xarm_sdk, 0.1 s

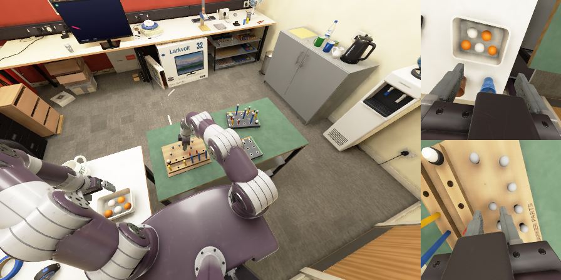R 563 -60 835, 3 21 -98, 98 -20 -1, 32. L 361 384 990, 0 0 -100, 0 -100 0, 94. Base. Camera 9 -25 1699, 51 -21 -83, -38 -92 0
right.set_servo_cartesian([562.6, -60.4, 835.0, -179.2, -12.3, 78.5])
right.set_gripper_position(291)
left.set_servo_cartesian([360.7, 384.4, 990.3, 180.0, 0.1, 0.0])
left.set_gripper_position(850)
base.move(0.0, 0.0, 0.0)

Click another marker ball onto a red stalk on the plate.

right.set_servo_cartesian([566.3, -53.1, 820.5, -179.6, -12.8, 78.5])
left.set_servo_cartesian([360.6, 384.1, 990.3, 180.0, 0.2, 0.0])
base.move(0.1, 0.0, 0.0)
